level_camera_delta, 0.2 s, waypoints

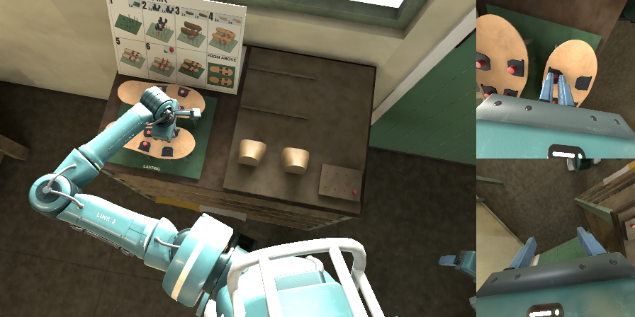R 560 913 -45, 1 100 0, -88 1 48, 80. L -194 983 345, 0 100 0, -19 0 -98, 10. Base. Camera 1951, 0 97 26, 100 0 0

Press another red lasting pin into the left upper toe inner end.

R500500501500500500500 L500512500499500500490 B500500500
